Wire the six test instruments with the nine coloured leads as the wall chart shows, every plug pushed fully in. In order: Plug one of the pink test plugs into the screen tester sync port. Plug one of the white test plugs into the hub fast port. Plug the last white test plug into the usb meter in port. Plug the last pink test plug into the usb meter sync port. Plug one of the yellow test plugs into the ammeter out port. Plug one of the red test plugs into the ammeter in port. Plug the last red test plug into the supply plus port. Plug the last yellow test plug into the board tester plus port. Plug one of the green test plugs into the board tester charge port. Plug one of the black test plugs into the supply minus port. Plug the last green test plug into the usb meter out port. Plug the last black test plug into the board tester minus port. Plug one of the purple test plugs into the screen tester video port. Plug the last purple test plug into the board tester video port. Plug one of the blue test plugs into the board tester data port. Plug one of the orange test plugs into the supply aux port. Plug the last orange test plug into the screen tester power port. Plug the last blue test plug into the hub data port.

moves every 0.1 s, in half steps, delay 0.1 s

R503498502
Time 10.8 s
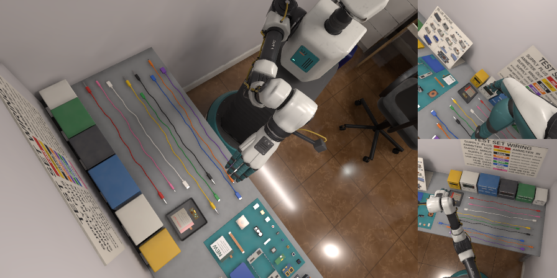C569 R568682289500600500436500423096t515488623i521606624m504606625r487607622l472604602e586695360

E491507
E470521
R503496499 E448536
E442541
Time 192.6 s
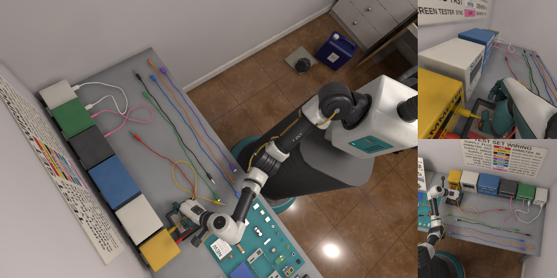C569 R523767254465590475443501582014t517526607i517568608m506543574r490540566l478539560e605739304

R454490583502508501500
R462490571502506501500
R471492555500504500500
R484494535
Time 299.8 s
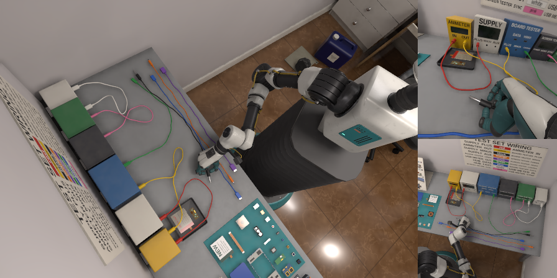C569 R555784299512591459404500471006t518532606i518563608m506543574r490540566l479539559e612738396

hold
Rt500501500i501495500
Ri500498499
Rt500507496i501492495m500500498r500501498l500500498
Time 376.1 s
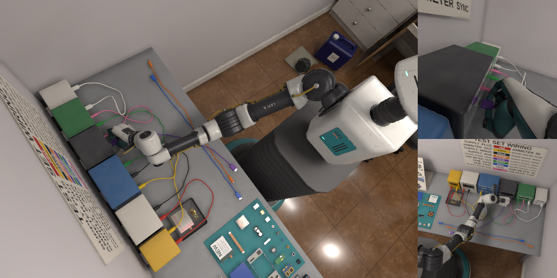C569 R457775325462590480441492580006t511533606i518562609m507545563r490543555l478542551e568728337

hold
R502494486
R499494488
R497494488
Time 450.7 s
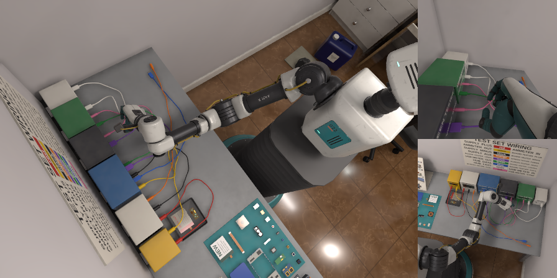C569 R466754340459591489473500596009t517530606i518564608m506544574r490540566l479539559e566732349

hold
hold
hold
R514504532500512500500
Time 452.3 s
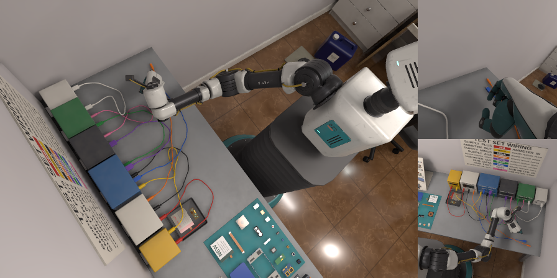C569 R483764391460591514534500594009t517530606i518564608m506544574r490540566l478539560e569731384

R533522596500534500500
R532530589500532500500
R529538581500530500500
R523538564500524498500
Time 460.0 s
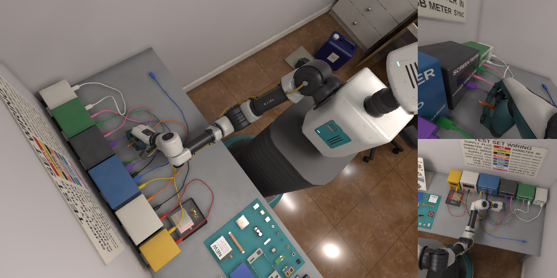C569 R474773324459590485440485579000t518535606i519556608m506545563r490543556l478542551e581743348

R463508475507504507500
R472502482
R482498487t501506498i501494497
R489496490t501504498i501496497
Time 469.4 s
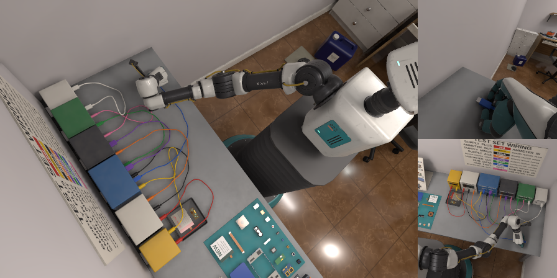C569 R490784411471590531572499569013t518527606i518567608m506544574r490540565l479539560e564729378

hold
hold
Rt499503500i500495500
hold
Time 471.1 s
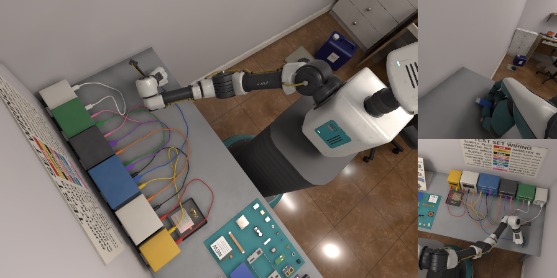C569 R490784411471590531572499569003t519533606i519560608m506544566r490540558l479540553e564729378

R498458488500486500500
R495456479500474500500t501513493i502486492m500501498r500501499
R493464475498466500500t501508496i501490495m500501498r500501498l500501499
R492468473500464500500t500507497i501491496r500501499
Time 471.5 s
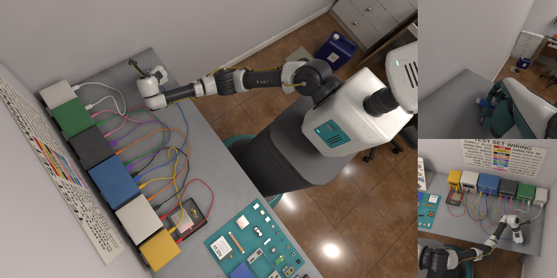C569 R489779409469591528566499576004t518533606i519560608m506544563r490541557l478541552e567730383

R490470472500464500500r500502499
R490472470500464500500
R490470472500464500500
R490472472500464500500
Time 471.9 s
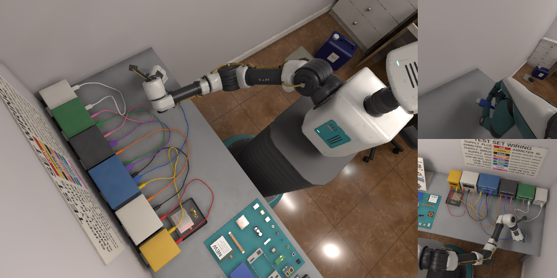C569 R486773403463591519545499589004t518533606i518559608m506545562r490543555l478542551e571731389

R490472472500464500500
R490472472500464500500
R493476479500472500500
R498486488498484500500
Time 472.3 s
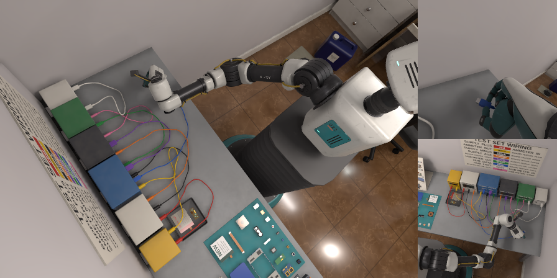C569 R483768397459591510521499598004t518533606i518559608m506545562r490543555l478542551e574730394

hold
hold
hold
B500498501
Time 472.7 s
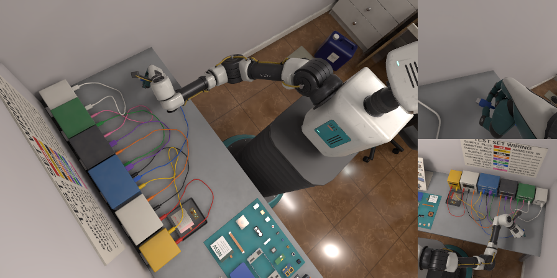C569 R483767396459591506514500599004t518533606i518559608m506545562r490543555l478542551e574729397

B499492505
B498484511
R499500504 B497475516
B497468520
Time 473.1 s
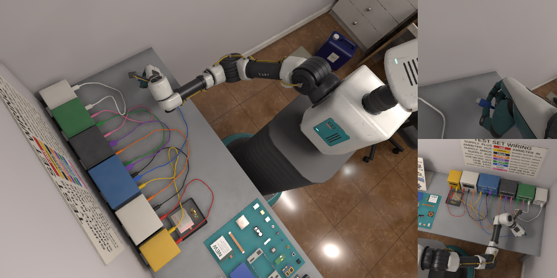C569 R479767395459591505512500599004t518533606i518559608m506545562r490543555l478542551e571729398

B496463524
B496460526
B496458527
B496458527
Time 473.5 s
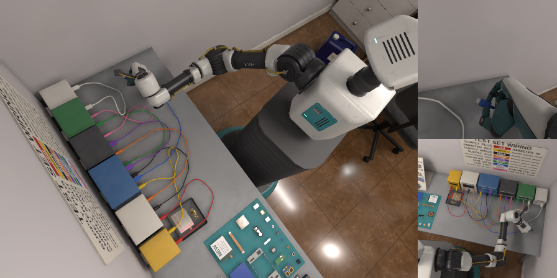C569 R464767396458591502505500600004t518533606i518559608m506545562r490543555l478542551e558728405

B496461525
B496466522
B497472518
B497479514
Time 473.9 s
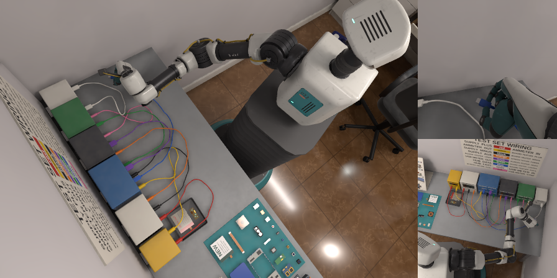C569 R451768395459591499498500600004t518533606i518559608m506545562r490543555l478542551e542729411

B498488508
hold
hold
hold
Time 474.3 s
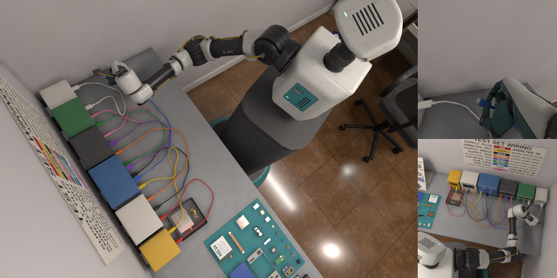C569 R447767395458591498496500600004t518533606i518559608m506545562r490543555l478542551e537729413

hold
hold
hold
hold
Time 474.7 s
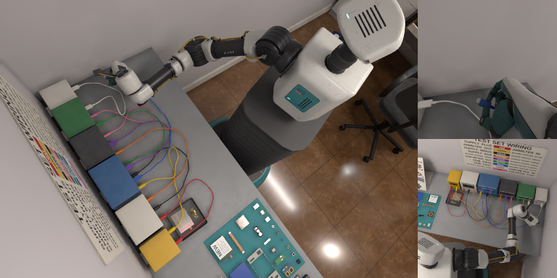C569 R447767395458591498496500600004t518533606i518559608m506545562r490543555l478542551e537729413

hold
hold
hold
R494500494500484500500
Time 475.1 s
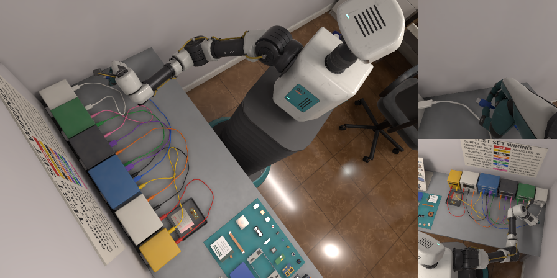C569 R447767395458591498496500600004t518533606i518559608m506545562r490543555l478542551e537729413

R485502489500470500500
R482502485500462500500t502507497i502491494m500500501
R482502485499460502500
R482502483499460502500t501508496
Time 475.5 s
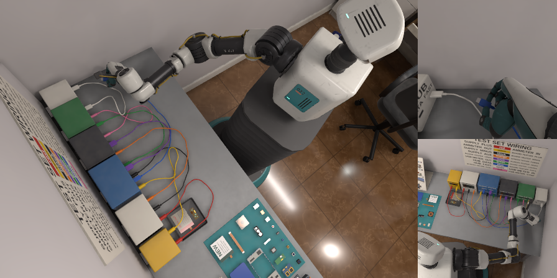C569 R444768392460591490476500597004t519533606i518559608m506545562r490543555l478542551e537727416

R482504483499460502500
R480502485500462500500t500507497
R480502485500460500500t500508496
R480502485499460502500t501510495i502489493
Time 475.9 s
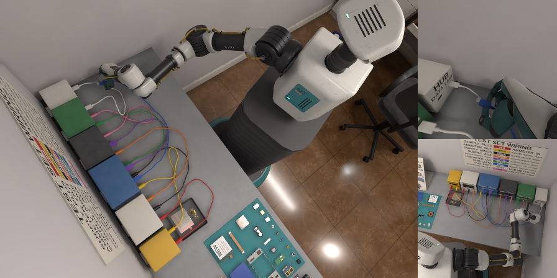C569 R440770389464591480451500587004t519533606i519559608m506545563r490543555l478542551e538724422

R484504486499462502500t501512494i502487492
R490500492500476500500t501514493i503486491
Rt501513494i503487492
R501496498t500508496i502491494m500500499
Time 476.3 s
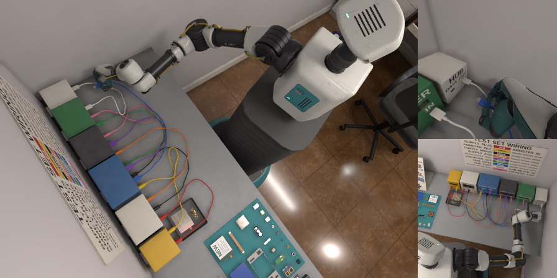C569 R437771387468591473434500575004t519533606i518559608m506545563r490543555l478542551e537720426

Rt500507497i502492495
hold
hold
hold
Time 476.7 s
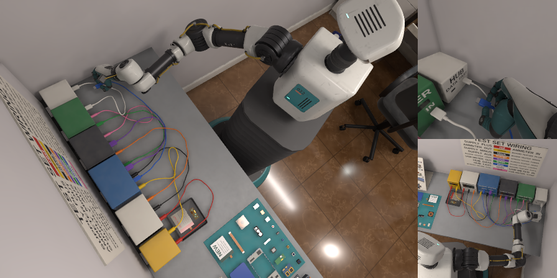C569 R437771386468591473434500575004t519533606i519559608m506545562r490543555l478542551e537720426

hold
R501496498
hold
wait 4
R484502486501504503500
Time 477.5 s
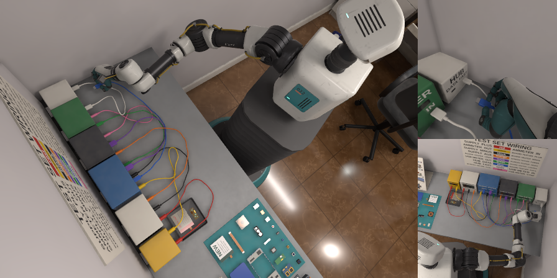C569 R437771386468591473434500575004t519533606i519559608m506545562r490543555l478542551e537721425

R467508472504506506500
R459512461506508506500t501508496i501491494m500500501
R460512463506506506500t501510495i501489493
R462510468505504504500t501512494i502488492
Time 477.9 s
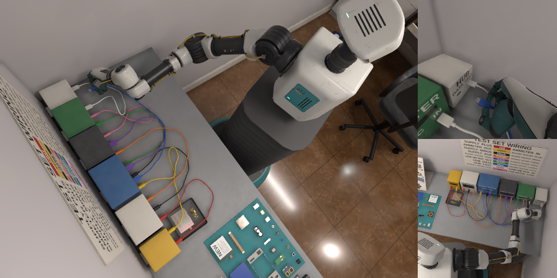C569 R431772382465591476436496577004t519533606i519559608m506545562r490543555l478542551e536728413

R467508478503502503500t501514493i503486492
R474502483t501516492i503485490
R483498488t501514493
R489494490t501510495i502489494m500500499
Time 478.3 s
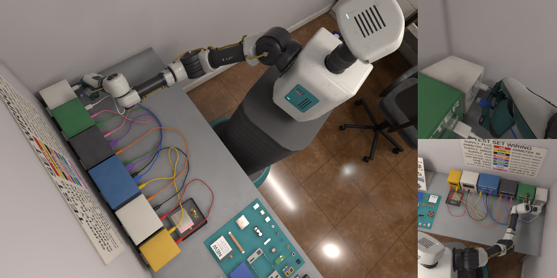C569 R424775377463590478438494578004t519533607i518559608m506545563r490543555l478542551e533731398

R494496492t501507497i502492496
R498496495
R499496496
Ri501492495
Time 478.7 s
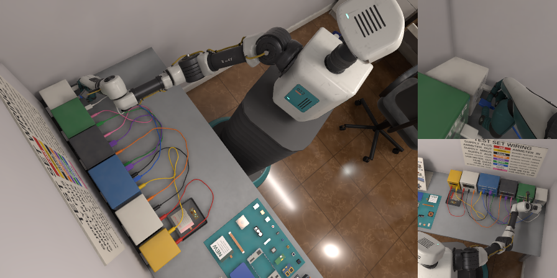C569 R422775376463590478438493578004t520533607i519559608m506545562r490543555l478542551e532730394

R501494496t500509496i501490494m500500501
R499496496500502500500t501511495i502488493
R497496497t500509495i502490494
Rt501511494i503489493
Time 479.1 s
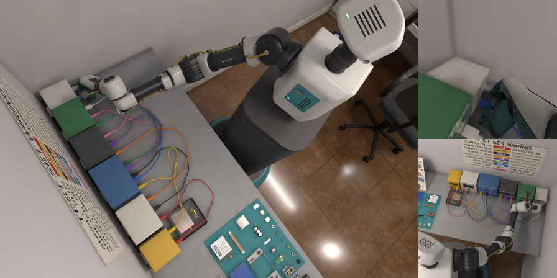C569 R421775375463590478438493578004t519533607i518559608m506545563r490543555l478542551e532730393

R499494497t501513493i503487492
Rt501514493i502485491
Rt502516492i500483488
Ri499482488
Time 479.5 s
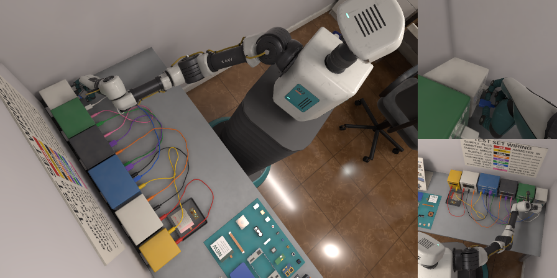C569 R421775376463590479439493579003t518533606i524559608m506545563r490543555l478542551e531730392

hold
Rt504517491i503482488
hold
hold
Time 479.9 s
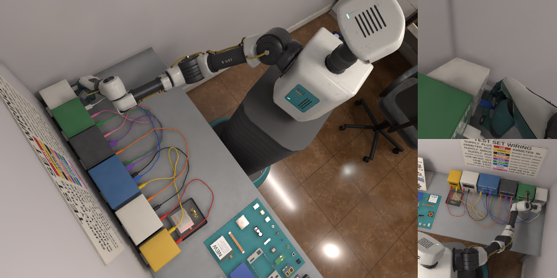C569 R421775375463590479439493579004t519533607i518559608m506545563r490543555l478542551e531730392

hold
hold
hold
hold
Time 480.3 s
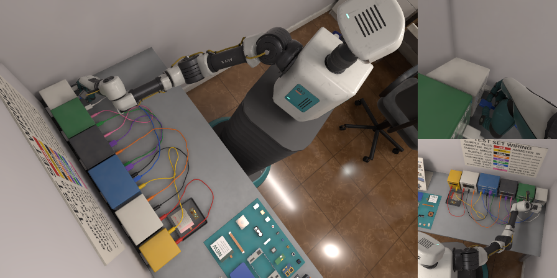C569 R421775375463590479439493579004t519533606i519559608m506545563r490543555l478542551e531730392

R499496496
R498496495500502500500
hold
R496494494500502500500
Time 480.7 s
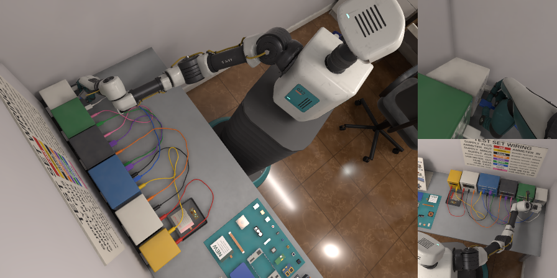C569 R421775375463590479439493579004t519533607i519559608m506545563r490543555l478542551e531730392

R496494492500502500500
R498494489499502502500
R495496490
R492496491
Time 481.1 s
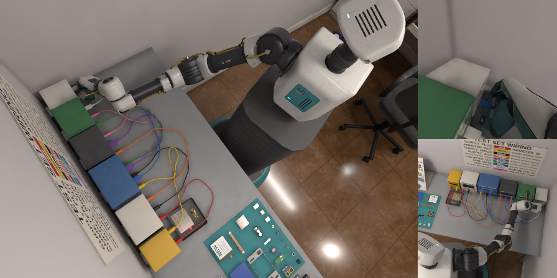C569 R421775375462590480440493580004t519533607i518559608m506545563r490543555l478542551e531729390

R493494489500500500500
R496492486
R494494487
R492494491
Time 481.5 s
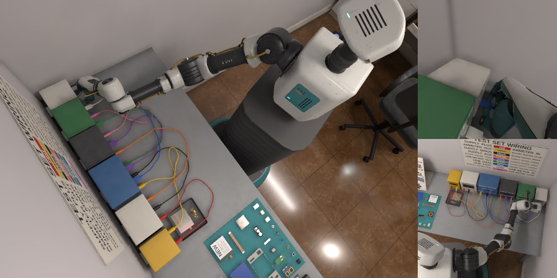C569 R420775374462590480441493580004t518533606i518559608m506545563r490543555l478542551e531729389

R493494489
R494492487
hold
R493494489
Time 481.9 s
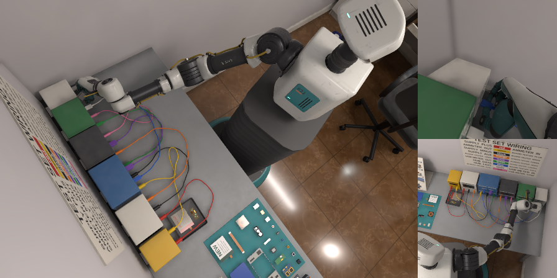C569 R420775374462590480441493580004t518533607i518559608m506545563r490543555l478542551e530729388

hold
hold
hold
R496494492
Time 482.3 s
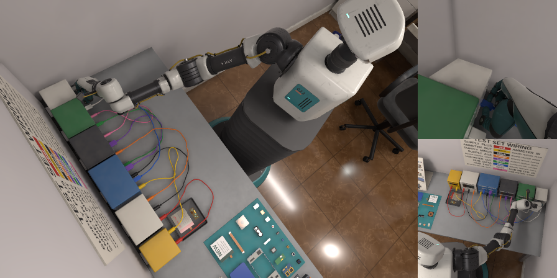C569 R419775374462590480441493580004t519533607i518559608m506545563r490543555l478542551e530729388

R494494494
R494494492
hold
hold
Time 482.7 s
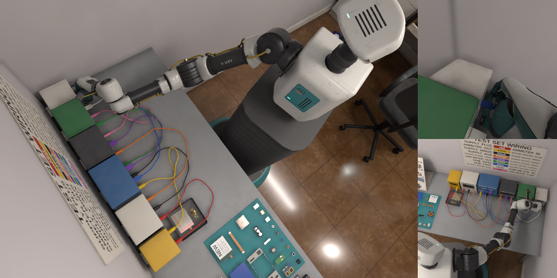C569 R419775374462590480441493580004t518533607i518559608m506545563r490543555l478542551e530728387

R494494492
R493494489
R496494488
R496494488
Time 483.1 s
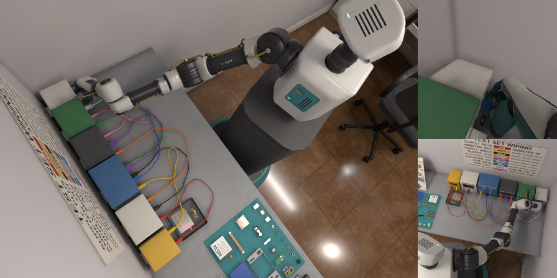C569 R419775374462591480441493580004t518533606i518559608m506545563r490543555l478542551e529728387

hold
hold
R498494493t504513493i503487492
R501494496t502505498i501495498
R501494496501500503500t499499500i497501500
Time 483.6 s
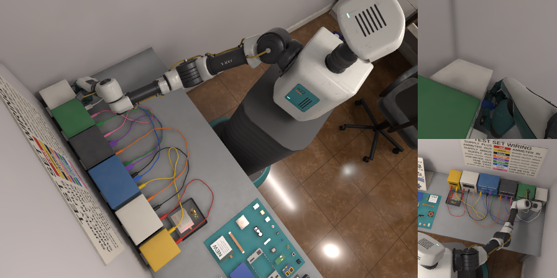C569 R419775374462591480441493580004t518533606i521559608m506545563r490543555l478542551e529728386

R502492494t499496501i494503499
R503494497503500503500
R505494498503500503500t500498500
Rt500501499
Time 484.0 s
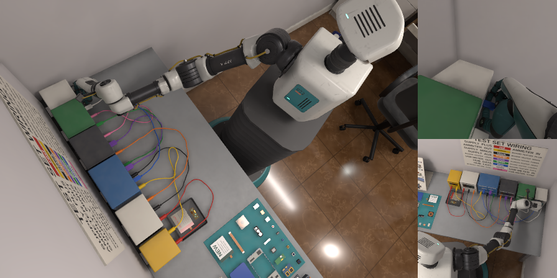C569 R418774373461590481441492580009t517530607i518563608m506545563r490543555l478542551e530729387

R504496501502500501500
R504496501
hold
hold
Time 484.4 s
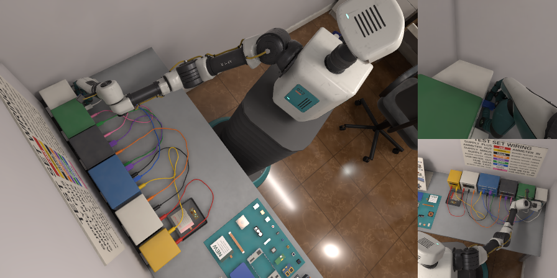C569 R418774373460590482441490580008t517531606i518563608m506545563r490543555l478542551e530729386

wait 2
R506494502
hold
Ri499499500
hold
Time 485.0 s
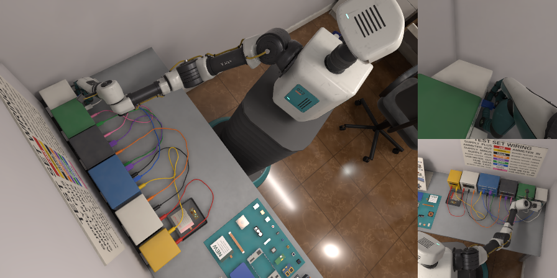C569 R419774373460590482441490580008t517531606i518563608m506545563r490543555l478542551e530729387

Ri500499501
hold
R511484506498498499500
R523464512493498496500
R544448521492496493500t500495500i499505499m500499504r500498504l500499503
